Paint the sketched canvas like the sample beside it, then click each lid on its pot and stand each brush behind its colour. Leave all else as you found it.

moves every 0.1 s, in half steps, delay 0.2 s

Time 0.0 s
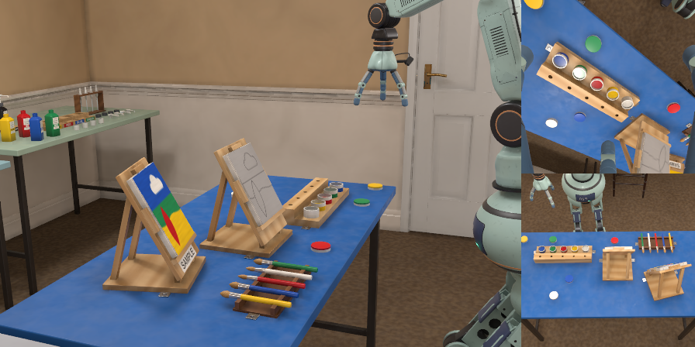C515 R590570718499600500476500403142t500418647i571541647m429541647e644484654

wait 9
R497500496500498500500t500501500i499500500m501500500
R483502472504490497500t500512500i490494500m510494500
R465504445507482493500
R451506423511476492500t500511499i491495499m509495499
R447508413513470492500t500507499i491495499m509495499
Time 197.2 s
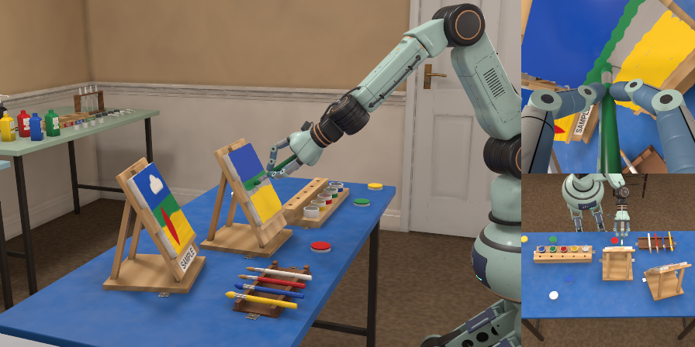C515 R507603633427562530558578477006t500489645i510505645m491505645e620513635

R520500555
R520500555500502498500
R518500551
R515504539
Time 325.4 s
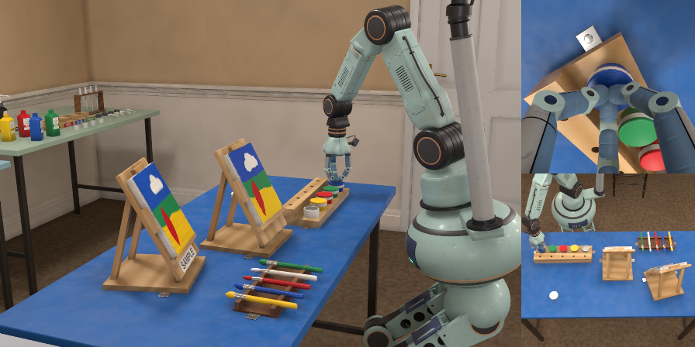C515 R560641751500600501515501401000t500493644i506504644m494504644e589514700

R500462494t500495501i502501500m497501500
R500438500t500478503i518510503m482510503
R496434500t500468502i529517502m472516502
R474462497498510498500t500472501i527516502m473516502
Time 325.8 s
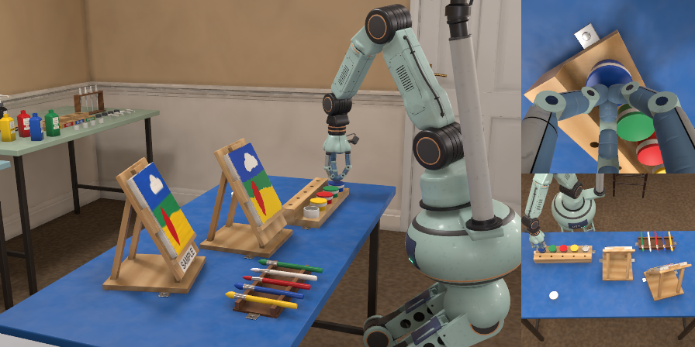C515 R560636750500600500515500401002t500490645i507504644m492504644e592512696

R448492492494522496500
R428508490494530494500
R420510490494534494500t500498500
R418510492496534494500
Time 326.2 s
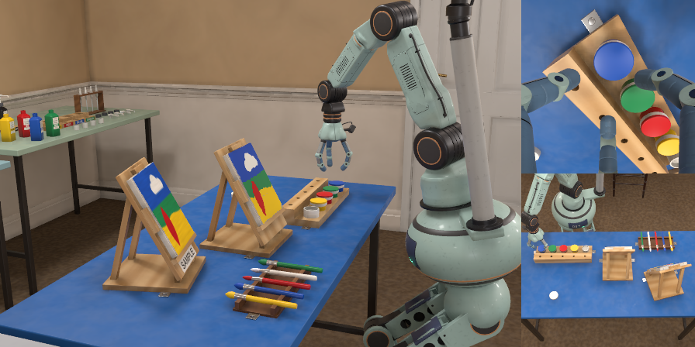C515 R555629749501600498507498400063t500460647i534520647m466519647e592512695

R420510496496536494500
R420510498498536494500
R420510500500536496500
R420510500502536496500
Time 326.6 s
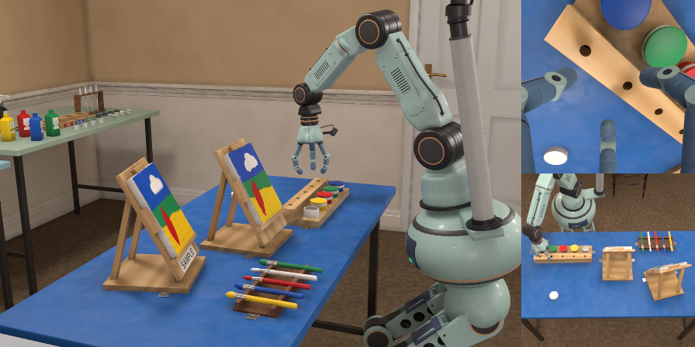C515 R537631747506600494481495402068t500458646i536521647m463521647e582518700

R422510502502536496500
R422510504504536498500
R420510508504536498500
R420510508506536500500
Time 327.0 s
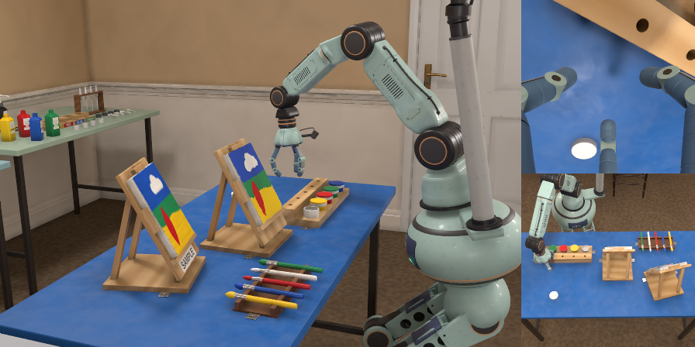C515 R520633748508599492455497411068t500458646i536521647m463521647e572526704

R418510510506536500500
R416510511506536502500
R416510513508536504500
R414510515508536506500
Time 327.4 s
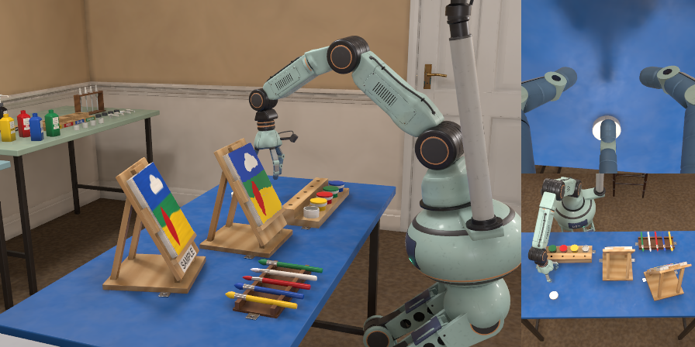C515 R503635749508599494433501426068t500458646i536521647m463521647e562537708

R414510517508534508500
R426510516506528508500
R442506514506522508500
R468502507504512506500
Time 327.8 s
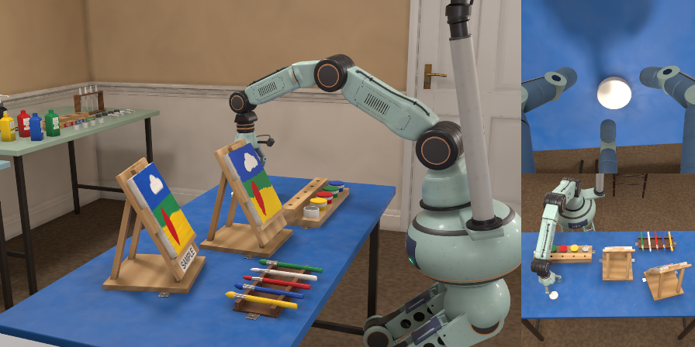C515 R482638753504600498414502449068t500458646i536521647m463521647e551554712

hold
R500500500
hold
R500504500
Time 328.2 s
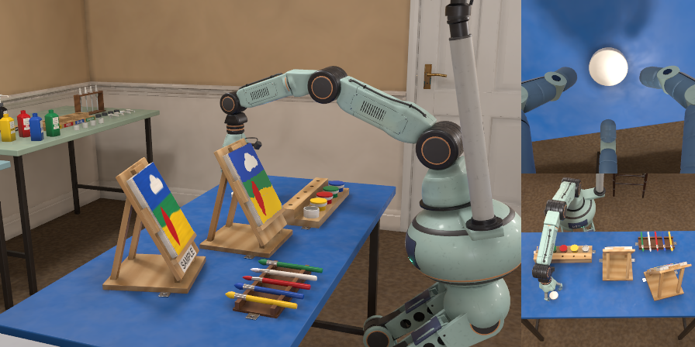C515 R476638754501600500410501456068t500458646i536521647m463521647e550557712

R500526500
R502546498
R502552498
R504544498
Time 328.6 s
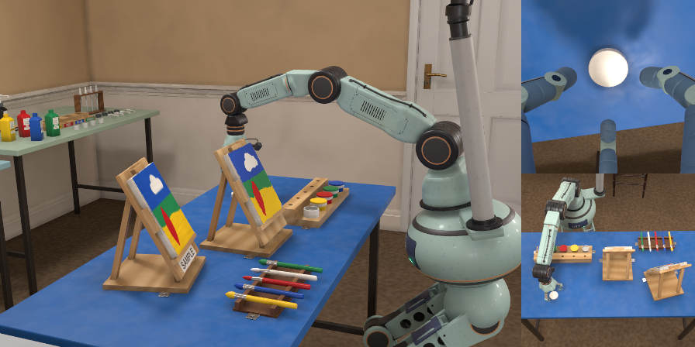C515 R476640754500600500410500455068t500458646i536521647m463521647e549558712

R502536498
R500530498
R500520500
hold
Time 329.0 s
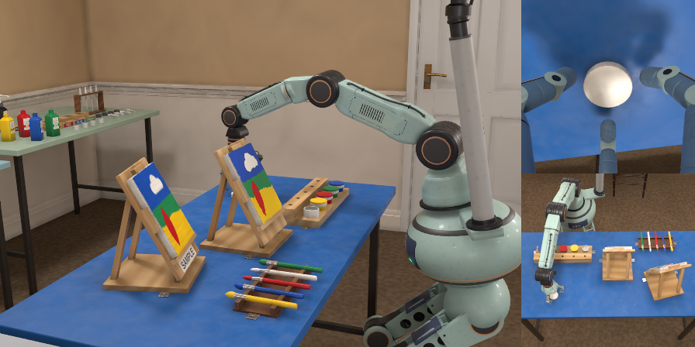C515 R477650754500600500411500455068t500458646i536521647m463521647e548561713

hold
Rt500506500i495497500m505497500
Rt500512500i490494500m510494500
Rt500512500i490494500m510494500
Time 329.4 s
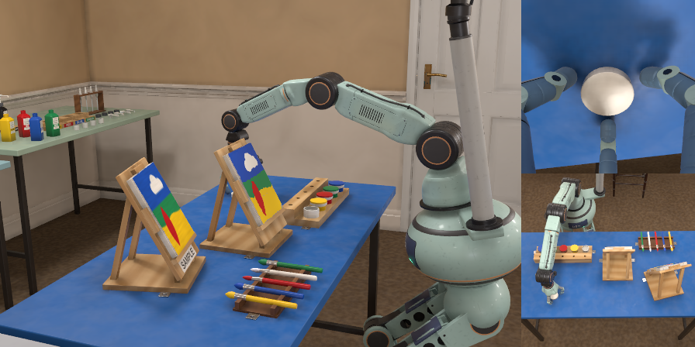C515 R477652754500600500411500455068t500458646i536521647m463521647e548562713

Rt500504500
Rt500503499i495497499m505497499
Rt500506498i492495497m508495497
Rt500509497i489494496m511494496
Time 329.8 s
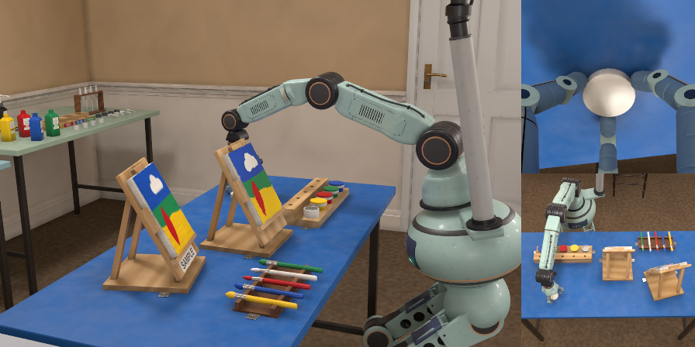C515 R477652754500600500411500455049t500468647i528516647m471516647e548562713

hold
hold
R500478500
R500458500
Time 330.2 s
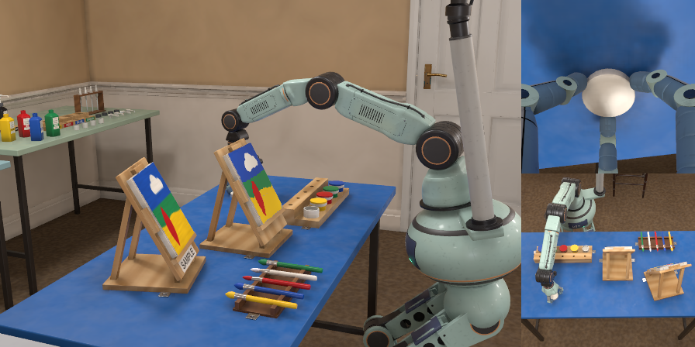C515 R477652754500600500411500455047t500469646i528516646m472516646e548562713

R500452500
R504460496500502500500
R523474475498508496500
R547486451496516492500
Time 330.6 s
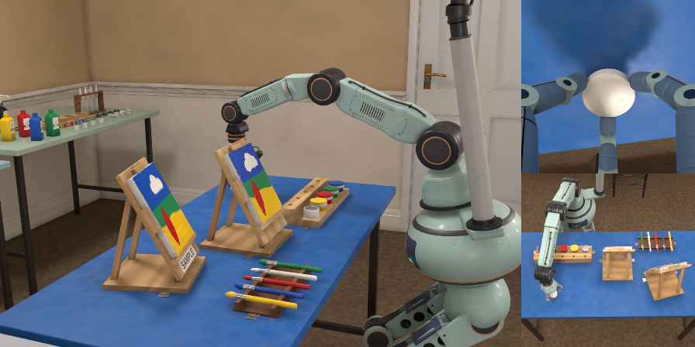C515 R477643754500600500410500456047t500469646i528516646m472516646e549557712

R564490434498522490500
R574488424498528490500
R576486416500530490500
R574484416502532492500
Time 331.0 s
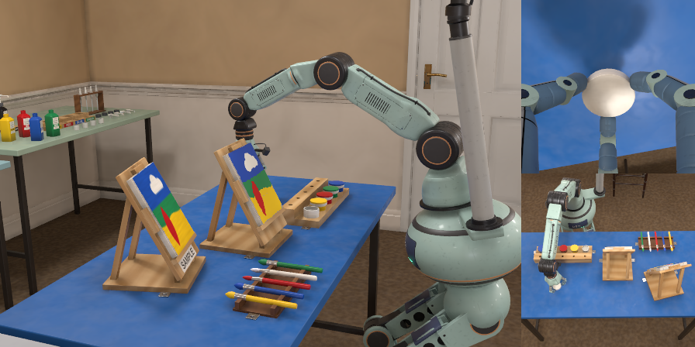C515 R490641741506600498405505470047t500469646i528516646m472516646e555542704

R573482414502532496500
R573482414502532498500
R573484414504532500500
R569486414504532500500
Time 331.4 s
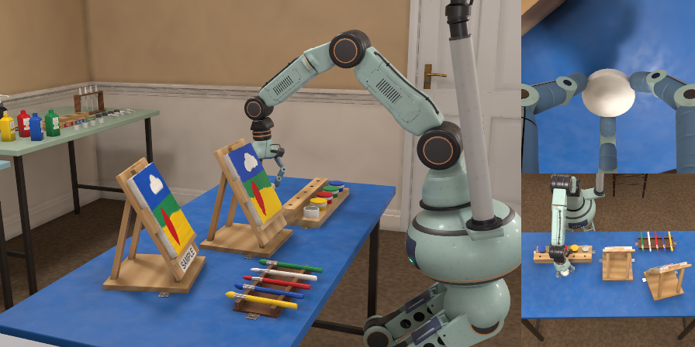C515 R504638724508600498401508491047t500469646i528516646m472516646e563530696

R569486412504532502500
R567488412504532506500
R567492410502532508500
R567496412500530506500
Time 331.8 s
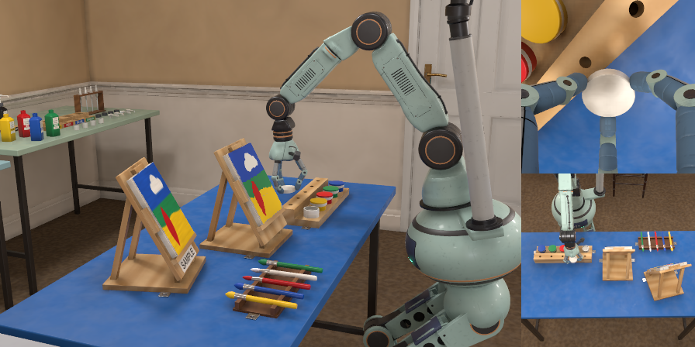C515 R521635703505600500402505518047t500469646i528516646m472516646e580515683

R556500426500522504500
R540502445498516504500
R523502469498510502500
hold
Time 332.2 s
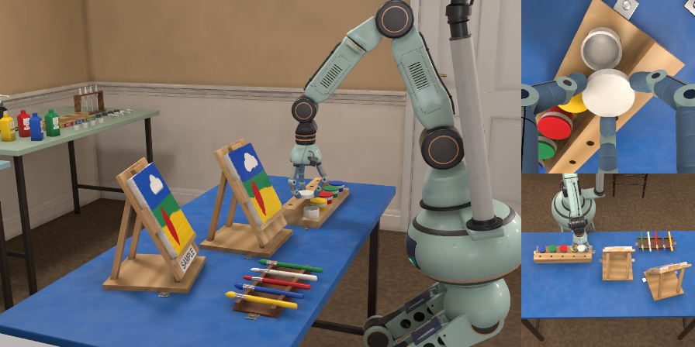C515 R532634688501600501406500534047t500469646i528516646m472516646e590510678

hold
hold
R496520494488500490500
R494538488477500483500
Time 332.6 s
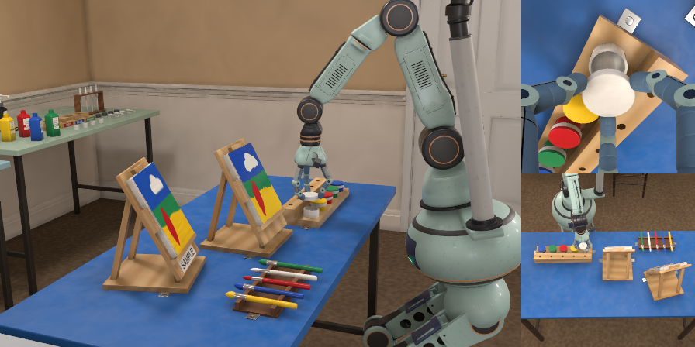C515 R534634686500600500407500537047t500469646i527516646m472516646e592508677

R494538494477500483500
R498526498482500487500
R506514494490500492500
R508506490498500498500
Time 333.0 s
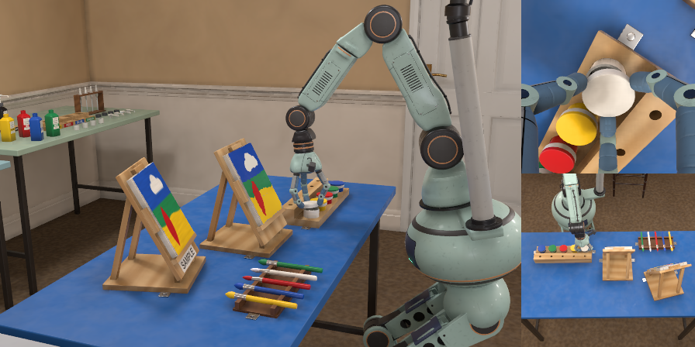C515 R533641684511599487408515536047t500469646i528516646m472516646e583513679

R508504492510500508500
R506506494521500517500
R504506496523500517500
R502506498518498513500t500506499i492496498m507495498
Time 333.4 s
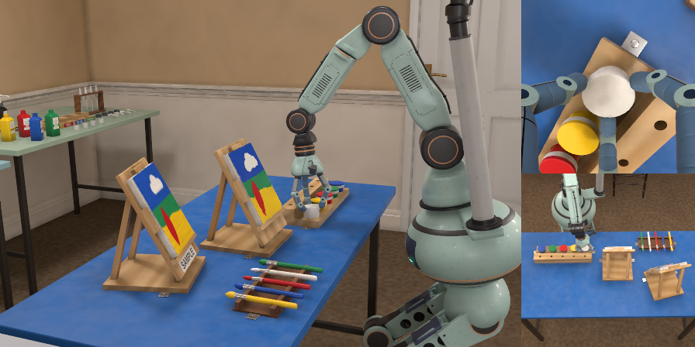C515 R534643683509599489408512536047t500469646i528516646m472516646e582514680

R500504498510498508500t500502499i497499499m502498499
Rt500499500i501501500m499501500
Rt500497500i503502500m498502500
Rt500495500i505502500m496503500
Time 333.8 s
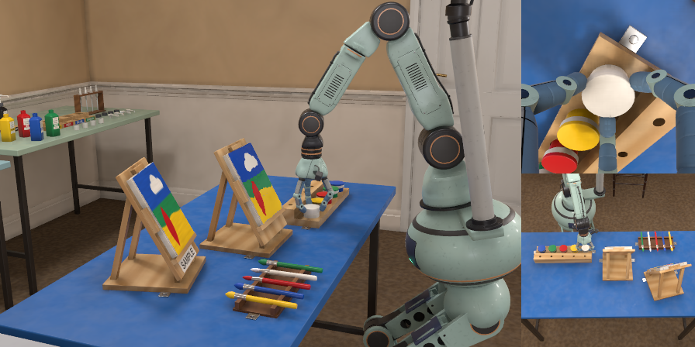C515 R535643682500600500407500536048t500469646i528516646m471516646e586511677

Rt500494500i505503500m495503500
Rm497502500
hold
R500498502
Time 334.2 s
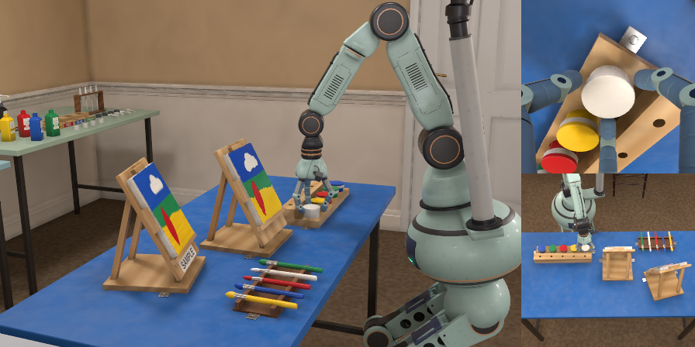C515 R535643682501600500407501536060t500462646i533519646m467519646e586511677

R498488502
R498478500
R500474500
R500476500
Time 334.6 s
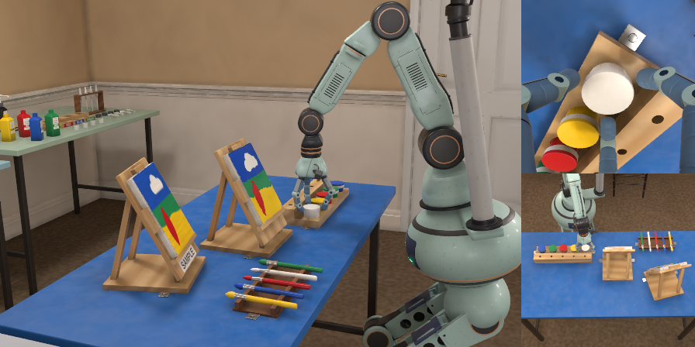C515 R534641683501600500407500536061t500461646i534519646m466519646e588510677

R498484502
R498490500
hold
hold
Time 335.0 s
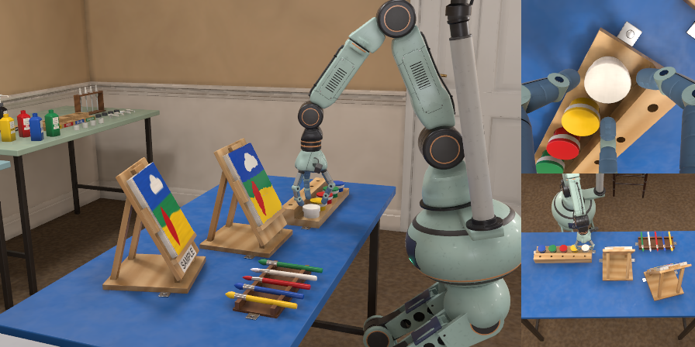C515 R534637683501600500407501536061t500461646i534519646m466519646e590509676

Rt500505500i495497500m505497500
Rt500511500i490494500m510494500
Rt500511500i490494500m510494500
Rt500511500i490494500m510494500
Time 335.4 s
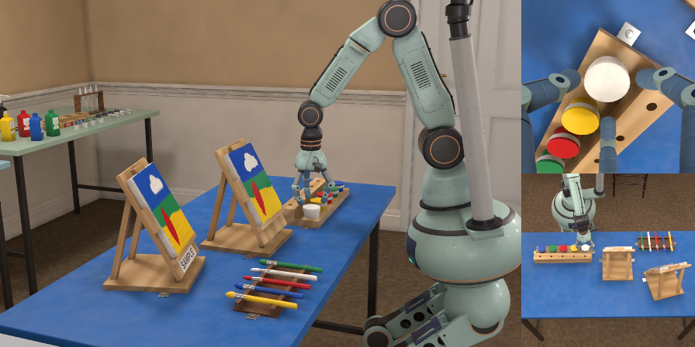C515 R534637683501600500407501536057t500464646i532518646m468518646e591509676

Rt500511500i490494500m510494500
Rt500511500i490494500m510494500
Rt500511500i489494500m510494500
Rt500501500i497499499m502499499
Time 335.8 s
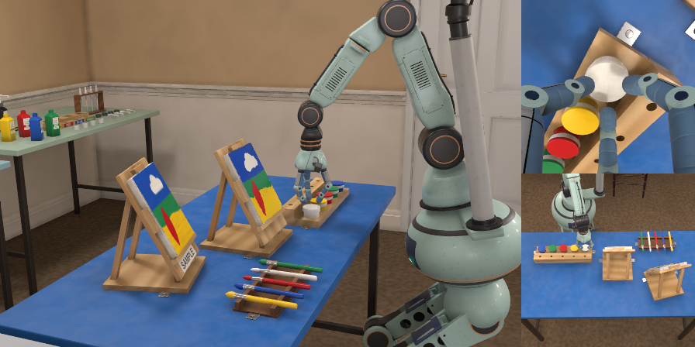C515 R534637683501600500407501536029t500478646i520511647m480511647e591509676

Rt500505498i493496497m507496497
Rt500501500i498499500m502499500
Rt500505498i495497498m505497498
Rt500506498i493496497m507496497
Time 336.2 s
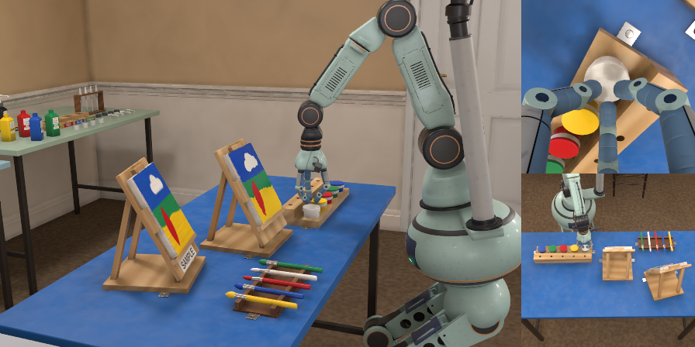C515 R534637683501600500407501536012t500485646i512507645m488507645e591509676

Rt500499500i501500500m499501500
Rt500500501i499499500m501499500
Rt500500503i502501503m498501503
Rt500500501i500500501m500500501
Rt500501501i501500502m500500502
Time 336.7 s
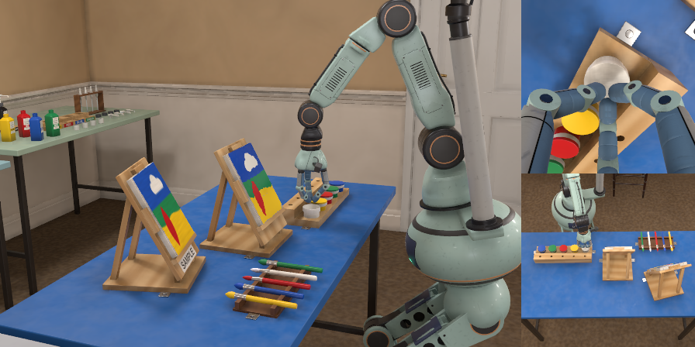C515 R534637683501600500407501536006t500488645i509505645m491505645e591509676

Rt500503498i496498498m503498498
Rt500501500i500500501m500500501
hold
R500502500m499501501
hold
R500502500
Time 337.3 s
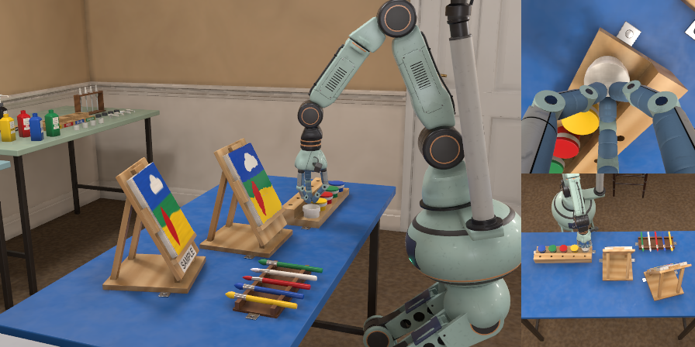C515 R534637683501600500407501536005t500490646i509505647m491505647e591509676

R500502500
R500504500
hold
R500502500
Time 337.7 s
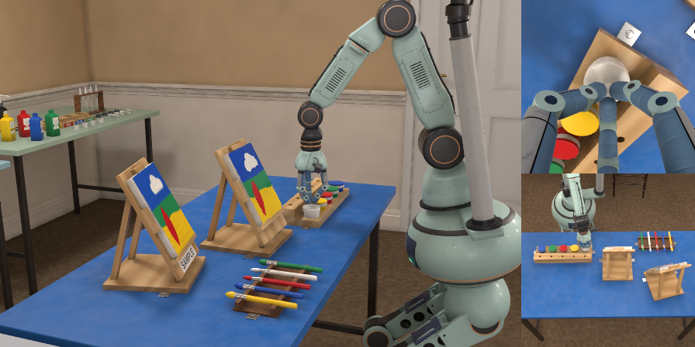C515 R534638683501600500407501536005t500489646i509505647m491505647e590509676

hold
R500502500
hold
hold
hold
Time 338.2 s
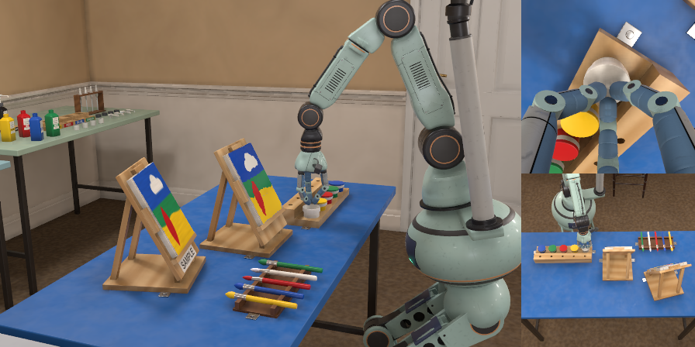C515 R534638683501600500407501536005t500489646i509505647m491505647e590509676

R502510502
R502520502
R502522500
R502520500
R502526500i501501500
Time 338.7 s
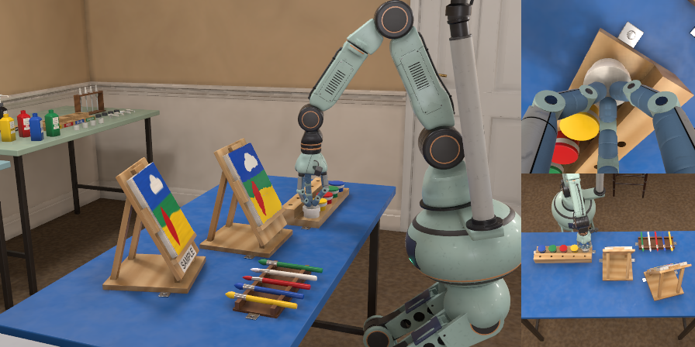C515 R534640683501600500407500536004t500490646i509505647m491505646e588510677

R502530500500500500500
R500530500i501501501
R500530500t500501500i498499499m502499499
Rt500504498i494496497m506496497
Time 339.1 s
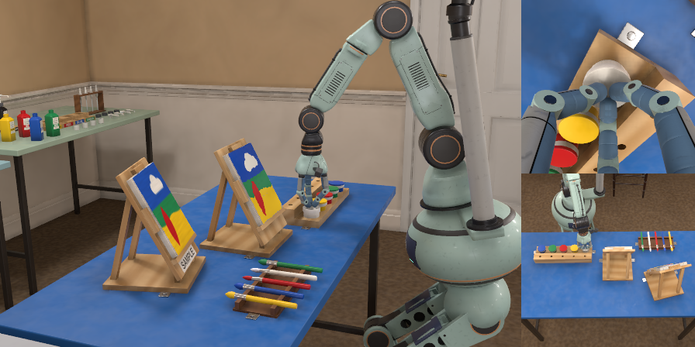C515 R534641683500600500407500536004t500490645i509505646m491505646e588510677

Rt500507497i490494495m510494495
R498524500t500505498i492495496m508495496
R498498502t500496501i502501500m498500500
R496468500500502500500t500479503i518511503m482510503
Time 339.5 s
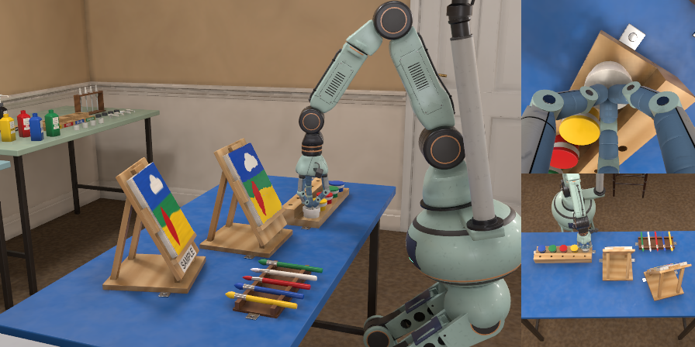C515 R535641683500600500407500536000t500492644i506504644m494504644e587510677

R498442496500506500500t500473503i529517503m471517503
R500434488500510500500t500488502i512507503m488507503
R497454476498520498500t500502500i501500500m499501500
R495480464498530496500
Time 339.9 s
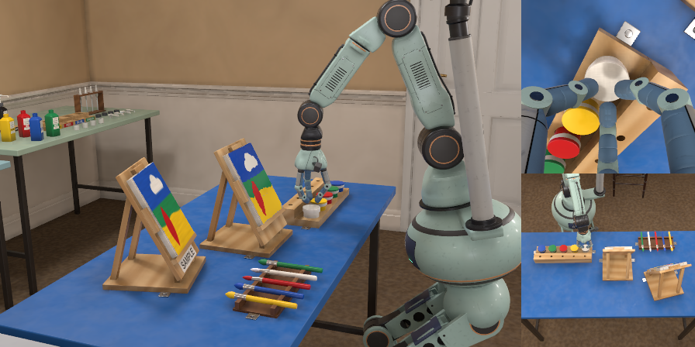C515 R534635683500600500407501538030t500475647i519511646m481511646e592508676

R493492460498534494500
R493494458498534494500m502499500
R495494458498534496500
R495494460498536496500
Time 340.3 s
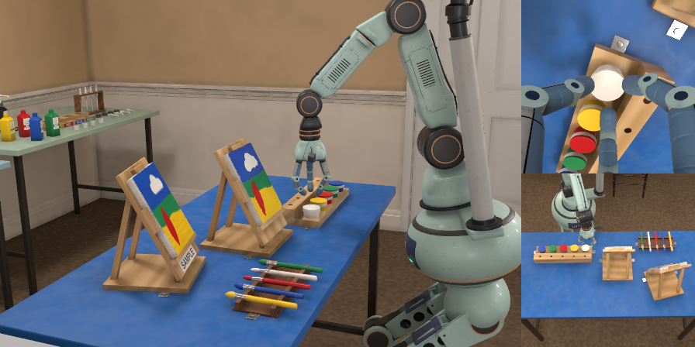C515 R533628675503600498418504558031t500477647i520512646m479512647e595507675

R495494460500536494500
R495496462500534494500
R495494462500534494500
R495494462500536494500
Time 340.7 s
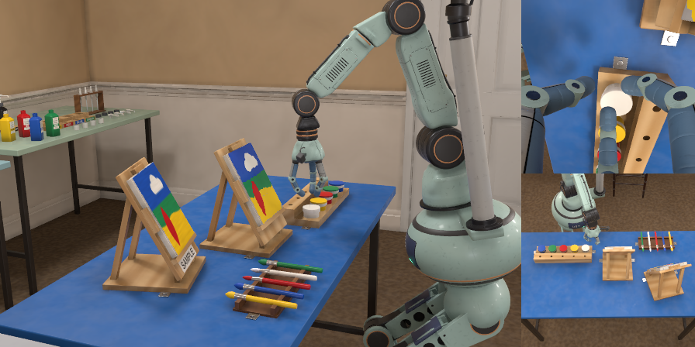C515 R532627666506600497436507577030t500477647i520511646m480512647e593508673

R495494462500536496500
R495494462502534496500
R495494462502534494500
R495494464502534494500
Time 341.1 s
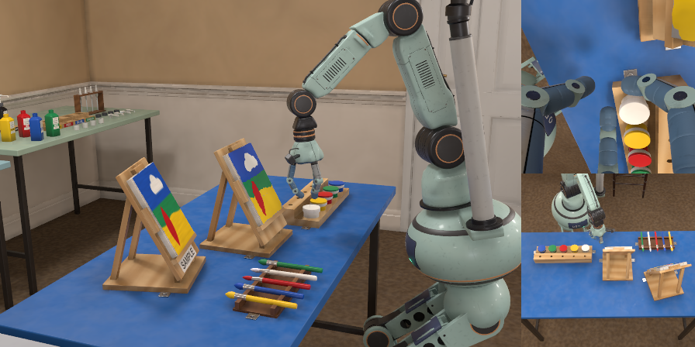C515 R531626658509599495456509590030t500477647i520511646m480512647e592508672

R495494464502536494500
R495494464504536494500
R493494464504534494500
R493494466504534494500
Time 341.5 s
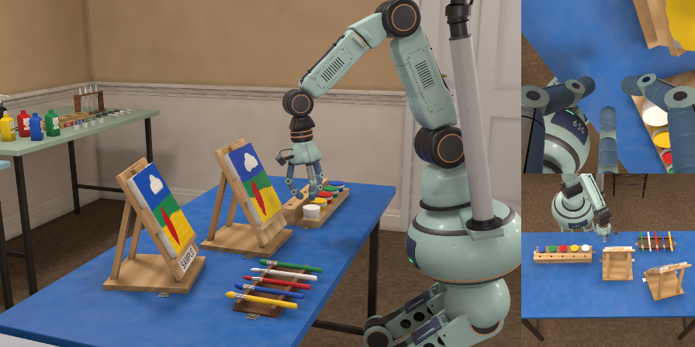C515 R530624650512599494482508598030t500477647i520511646m480512647e590509671

R495494466504536494500
R495494466504536496500
R495494466504534496500
R493494468504532494500
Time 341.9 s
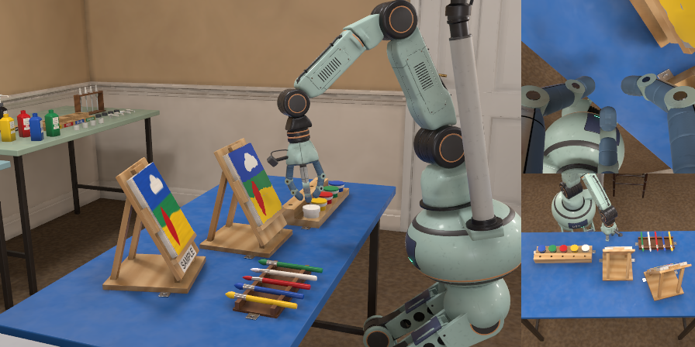C515 R529623643515599494508505600030t500477647i520511646m480512647e587511668

R493494472504528496500
R495496480504522496500
R500498490502512498500
R500500496
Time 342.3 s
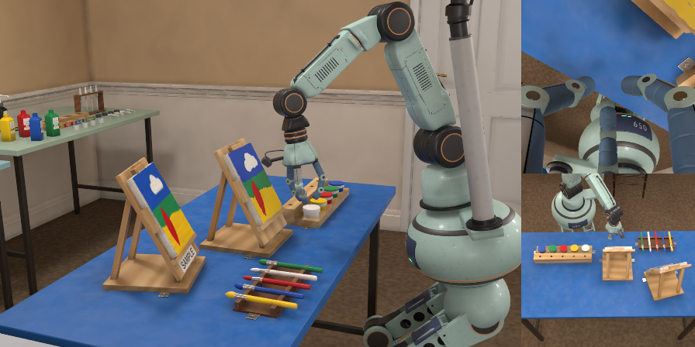C515 R528621635517598493534501594030t500477647i520511646m480512647e584512666

R500500500
hold
hold
B499503500
B498506500
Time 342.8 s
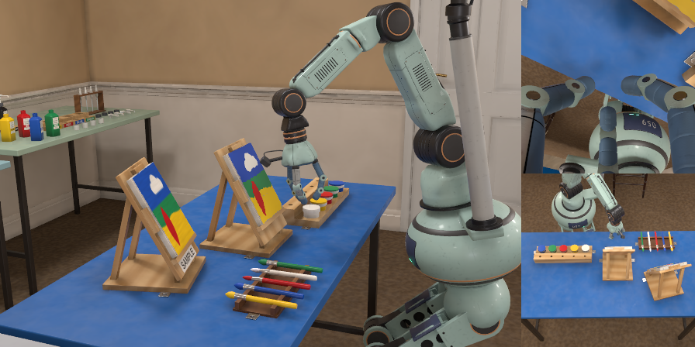C515 R528621634518598493537500593030t500477647i520511646m480512647e584512666

B497511500
B495515500
B494520500
B493523500
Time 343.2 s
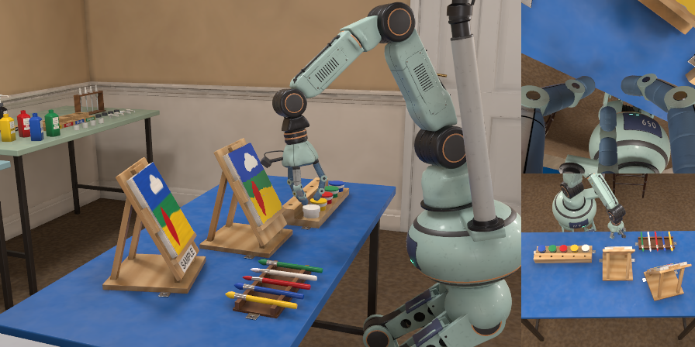C515 R528621632518598493537500593030t500477647i520511646m480512647e584512663

B493527500
B492530500
B491533499
B490534499
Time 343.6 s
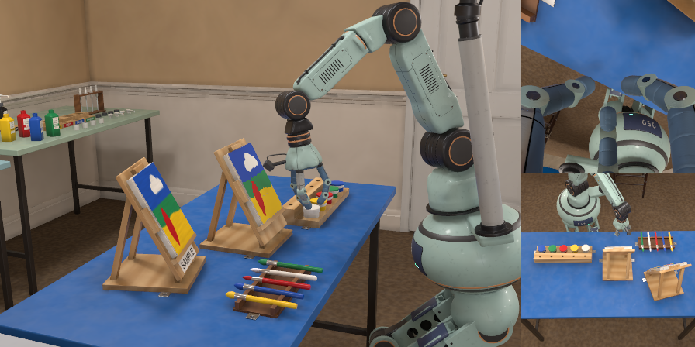C515 R530621622518598493537500593030t500477647i520511646m480512647e586512653

B489536500
B489537500
B489538500
B490538500
